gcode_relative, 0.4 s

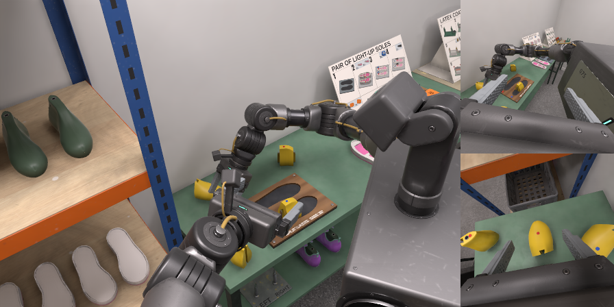R 569 -249 103, 31 51 -80, 85 -52 0, 93. L 297 42 475, -10 -94 -33, -99 14 -9, 110. Base. Camera 97 551 1019, 36 -69 -62, -91 -41 -8

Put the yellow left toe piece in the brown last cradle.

T1 G91 G1 X2.4 Y5.0 Z-29.6
